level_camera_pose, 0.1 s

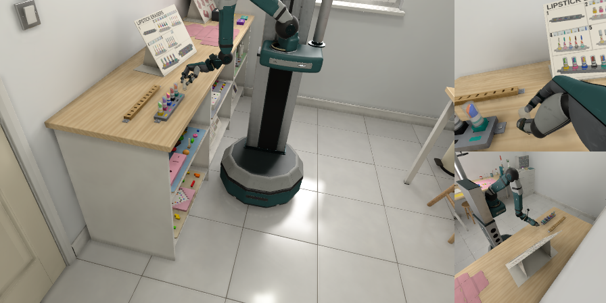R -166 686 1420, -47 62 -63, -82 -3 57, 8, tips 16 30 124, 16 62 126, 6 44 66. Base. Camera 1526, 4 62 79, 100 -6 0
R458672605453562437418497557008t500500500i500500500m500500500 B500500500

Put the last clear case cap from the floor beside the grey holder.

R458672605453562437418497558011t500497500i500503500
